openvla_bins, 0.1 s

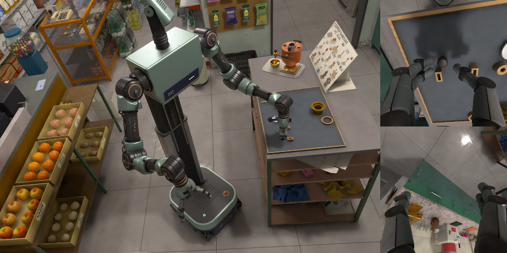R 22 335 1266, 38 78 50, 71 -59 38, 126, tips 0 -75 146, 12 74 147, -12 74 147. L 532 41 1735, 19 69 70, 20 -73 66, 37, tips 0 27 146, 12 -26 147, -12 -26 147. Base. Camera 2268, -19 -68 -70

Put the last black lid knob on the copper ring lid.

128 128 128 128 128 128 255 128 128 128 128 128 128 128 128 128 129 131 131 128 128 128 75 128 128 128 128 128 128 128 128 128 128 128 128
